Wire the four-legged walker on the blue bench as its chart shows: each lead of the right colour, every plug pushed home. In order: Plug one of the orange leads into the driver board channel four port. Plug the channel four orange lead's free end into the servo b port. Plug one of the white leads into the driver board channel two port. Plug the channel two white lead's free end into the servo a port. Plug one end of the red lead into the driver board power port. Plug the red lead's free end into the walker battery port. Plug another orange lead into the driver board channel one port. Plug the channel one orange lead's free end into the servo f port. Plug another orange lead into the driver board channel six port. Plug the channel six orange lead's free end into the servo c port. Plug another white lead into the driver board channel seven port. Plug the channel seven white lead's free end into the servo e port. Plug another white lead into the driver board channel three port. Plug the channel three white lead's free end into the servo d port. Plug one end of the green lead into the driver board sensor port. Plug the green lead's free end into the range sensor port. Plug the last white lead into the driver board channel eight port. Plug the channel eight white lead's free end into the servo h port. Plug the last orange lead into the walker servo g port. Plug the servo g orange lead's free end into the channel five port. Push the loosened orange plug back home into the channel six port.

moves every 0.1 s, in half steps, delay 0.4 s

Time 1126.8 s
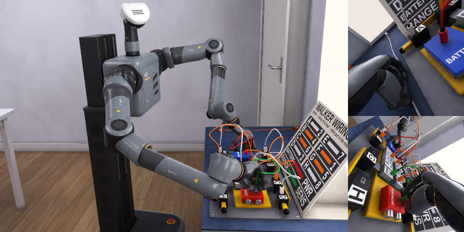C517 R562638488547588510541468585000t517543622i525562625m506551623r487551621e454589493 L574654594490599501401490510003t518468607i525440609m506456575r487460567e550543664

L504500508500536500500e498508542
L504500510500536500500e497510538
L506502510500534500500e497494520
L506500508498534500500e496486510
L506500506500536500500
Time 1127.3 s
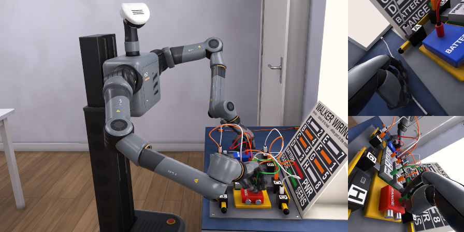C517 R562638488547588510541468585000t517543622i525562625m506551623r487551621e454589493 L575654596490599503404490527003t518467607i525440609m506456575r487460567e549543669

L506502508500536500500
L506500508500534500500
L504500508500534500500
L506500504500536500500
L506500502500534502500
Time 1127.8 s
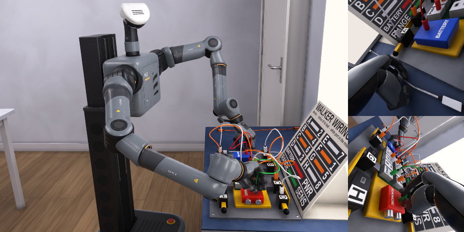C517 R562638488547588510541468585000t517543622i525562625m506551623r487551621e454589493 L576654599492600506419490557003t518468607i525440609m506456575r487460567e548542675

L506500502500534502500
L506500500498536500500
Rt509530484i498469485m500494497 L506502500498536500500
L504502500498534500500
L504500500496534498500
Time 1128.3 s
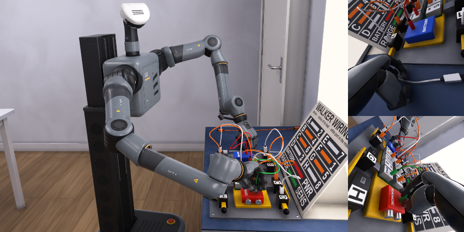C517 R562638488547588510541468585000t517543622i525562625m506551623r487551621e454589493 L578654601495599508440490579003t518468607i525440609m506456575r487460567e548540676

L504502500494534498500
L506502498492534500500
L506502498492536500500
L506502498492536500500
L504500498492534500500
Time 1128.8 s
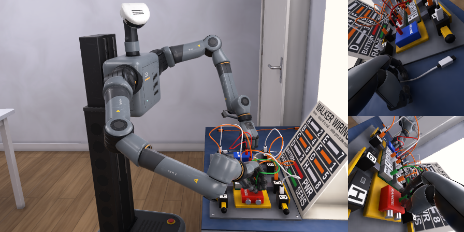C517 R562638488547588510541468585000t517542622i525562625m506551623r487551621e454589492 L579654600498600508473492596003t518468607i525440609m506456575r487460567e548541676

L502502498496520500500
L502502498498506500500
hold
hold
Lt499500500
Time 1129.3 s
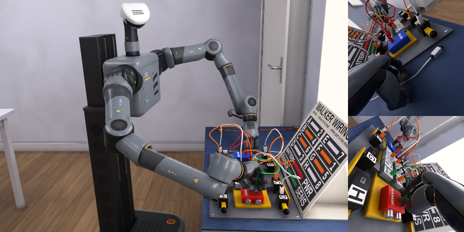C517 R562638488547588510541468585000t517542622i525562625m506551623r487551621e454589492 L580654600500600501507499600003t518468607i525440609m506456575r487460567e549546676

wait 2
L502502498
Rt509529484i498468484 Lt500500501
hold
L500502500
Lt500498500i500502500
Lt500495500i499505500
hold
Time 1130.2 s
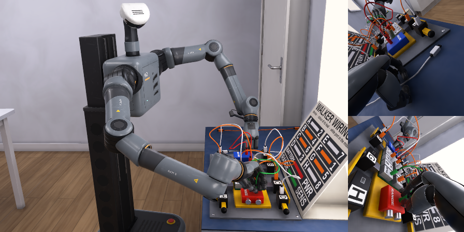C517 R562638488547588510541468586000t517542622i525562625m506551623r487551621e454589493 L581654599500600500510500600003t517468607i525440609m506456575r487460567e549546675

Li499505500
Lt500497500i499505500
L500504500i499505500
Lt500497500i499505499
Lt500497500i499504499
Lt500496500i500504499
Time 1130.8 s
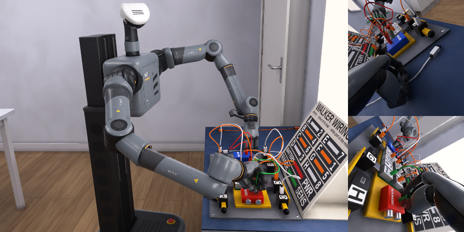C517 R562638488547588510541468586000t517542622i525562625m506551623r487551621e454589493 L581654599500600500510500600000t517463607i525446609m506456575r487460567e549546675

Lt500499500i500501499
Lt501497499i500504498m500500499r500500499
L500504500t501493496i499508495m500500497r500500497
Lt502490494i499511493
Lm500500497r500500497
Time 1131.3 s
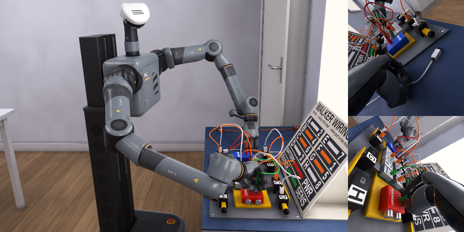C517 R562638488547588510541468586000t517542622i525562625m506551623r487551621e454589493 L581654599500600500510500600000t517461608i524449609m506456575r487460567e549546675

L500502500m500500497r500500497
Lm500500497r500500497
Lm500500497r500500497
Rt508529485i498468483 Lm500500497r500500497
Lm500500497
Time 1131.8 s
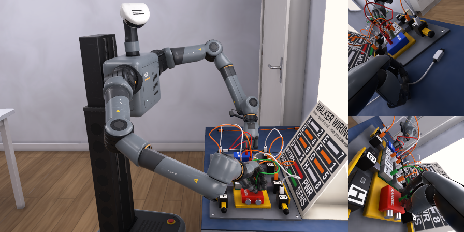C517 R562638488547588510541468585000t517542622i525562625m506551623r487551621e454589492 L581654599500600500510500600000t517461607i524450609m506456571r487460564e549546675

R500500500 Lm500500497r500499497
Lm500500497
Rm500495498 Lm500499498
Lm500499498r500499499
Rt507525488i498474488m500496498 L500500500
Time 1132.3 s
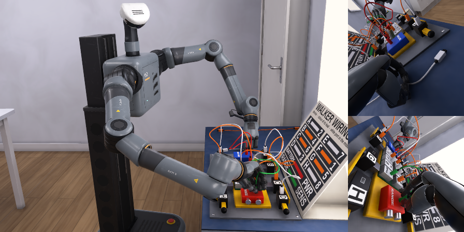C517 R562638488547588510541468585000t517542622i525562625m506551623r487551621e454589492 L581654599500600500510500600000t517461607i524450609m506456567r487459559e549546675

Rt503511496i499488496m500498499 L502480500r500499499
Rt500499500i500501500m500500499 L504452500500498500500
Rt500499500m500501500r500501500 L508426498500494500500
Rt500498500i500501500m500502500r500503500 L510412496502492500500t502489494
Rt500498500i500501500m500503500r500504500 L514406495502490500500e480440511
Rt500495500i500503500m500506500r499506500 L516408497500488502500e481454521
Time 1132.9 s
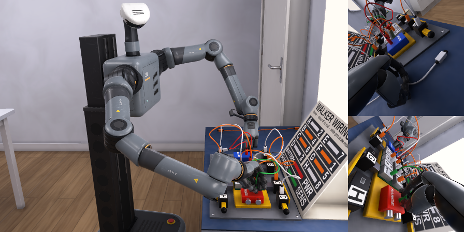C517 R562638488547588510541468586000t517541622i525562625m506551624r487551621e454588492 L581653600500600500510500600000t517461607i524450609m506455563r486458557e549545676

Rt500488501i501509499m500515501r499510500e502514506 L510438500500492502500e487472515
Rt500486501i501511499m500515500r499515500e504528512 L504476500
Rt500488501i501506499m500513500e505536518
Rt501489501i500501500m500506500e507536520
R498506498t501490501i500496500m500502500e509536522
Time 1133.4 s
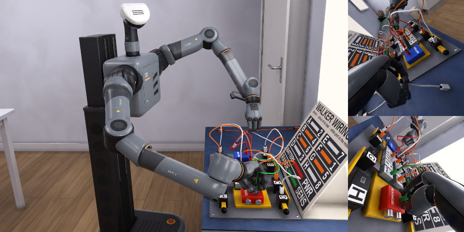C517 R562638488547588510541468585005t517538622i525566625m506554624r487555621e454589492 L584629599500600500501500600000t517461608i524450609m506455563r486457556e544529679

R498508498t501490501i500496500e511536524
R496504498t501490501m500499500e509530520 L504488498500498500500
R488490500e494514508 L514454495500492500500e490484510
R480470501t501491502 L526422493500488500500e487476515
R474442501t500499501 L536412493502486500500e488480508
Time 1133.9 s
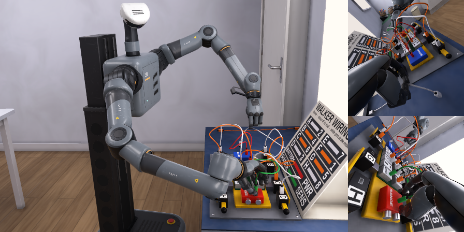C517 R562637488548587510541468586028t516527623i526573625m506571624r485570621e455597497 L584626599500600500500500600000t517461608i524450609m506455563r486457556e544528679

R470426505t500504500 L546414490502486500500e494490502
R472414505t500506499 L560424488500486500500e504504494
R474404503 L569434485500484500500e509504478
R476400503 L575446483500484500500
R476402507 L579452483500486500500
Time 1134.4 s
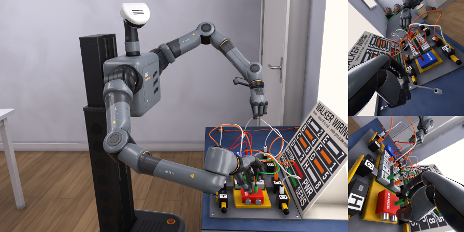C517 R558630488547588509541469585036t517518624i526570624m506570624r485570621e452600498 L590612597500600500492500600000t517461607i524450609m506455563r486457556e541524682

R477406519498498500500 L577458481500488500500e518526449
R479414537494496498500 L573464483500488500500e516532449
R484436565490496498500 L560472490500490500500e512528454
R489458588486496497500 L542472492500492498500e507518466
R494480598484496497500 L520466497
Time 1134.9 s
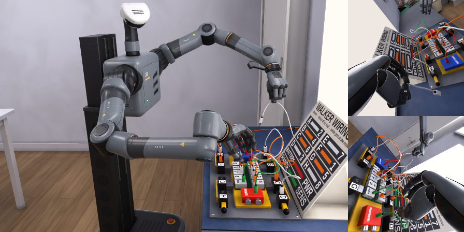C517 R551604489547588509542469585030t517523623i526570624m506570624r485570621e444590493 L609594593499600500478500598000t517461607i524450609m506455563r486457556e544525674

R496492604482494497500e492496498 L502452498
R498496604482494495500 L490430498
R500496604482494495500 L482414497
R498498604482494497500 L472408495e484460511
R498498604482494497500e530472491 L462410493
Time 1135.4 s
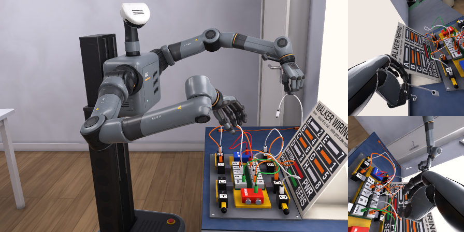C517 R547589508549587500538478590030t517523623i526570624m506570624r485570621e438584491 L623585590499600500471499596000t517461608i524450609m506455563r486457556e547531663

R500498606482494495500e540472491 L452410492
R500498606482494495500e556472492 L442412490
R498496604484494495500 L432416489
R500496604484494495500 L421424485
R504498604482494497500 L413438483
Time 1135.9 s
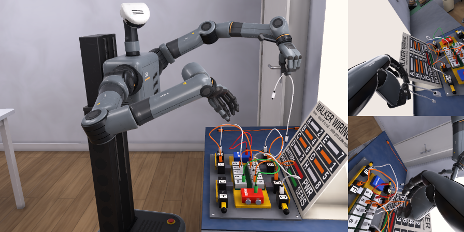C517 R547589536552584487533494594030t517523623i526570624m506570624r485570621e441578489 L616563589500600500470500596000t517461607i524450609m506455563r486457556e542521665

R512498602482494497500 L409448483500500500500
R530502593486496497500 L415452485
R547504578490496498500 L423458485
R558506552 L433478486
R561508526 L444494488
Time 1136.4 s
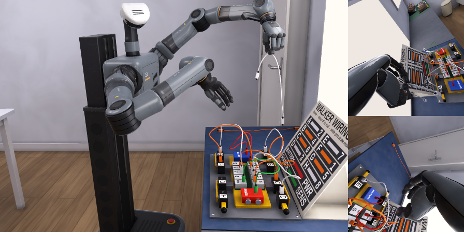C517 R547588562556579476529508595030t517523623i526570624m506570624r485570621e463572489 L599542586500600500471500596000t517461608i524450609m506455563r486457556e532506671

R552508512500500498500 L452500490
R536506507 L460500492e480484505
R518502503 L470498493e484488501
L480498497
L490500498
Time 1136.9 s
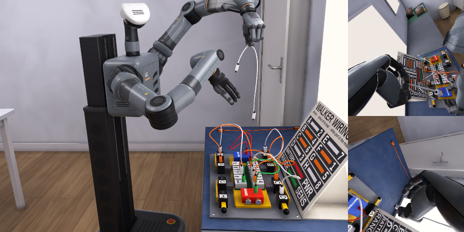C517 R559589583558575469526518595030t517523623i526570624m506570624r485570621e489573500 L576533581500600500470500596000t517461608i524450609m506455563r486457556e523498677

hold
hold
hold
hold
hold
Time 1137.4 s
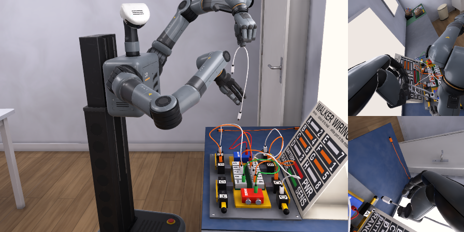C517 R564590583559575469527518595030t517523623i526570624m506570624r485570621e492574502 L569533580500600500471500596000t517461608i524450609m506455563r486457556e519496678

R498502500 L500498502
hold
hold
hold
hold
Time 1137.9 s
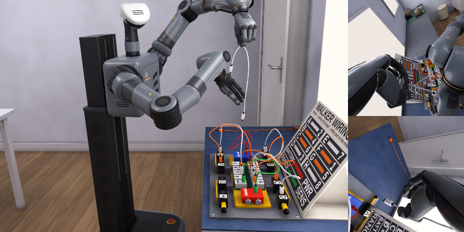C517 R564590583559575469527518595030t517523623i526570624m506570624r485570621e492574502 L569533580500600500471500596000t517461608i524450609m506455563r486457556e520496678

hold
hold
hold
hold
hold
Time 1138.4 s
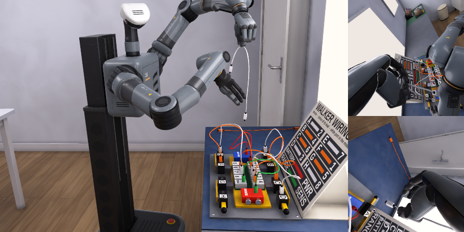C517 R564590583559575469527518595030t517523623i526570624m506570624r485570621e491574502 L569533580500600500471500596000t517461608i524450609m506455563r486457556e519496678

hold
hold
hold
hold
hold
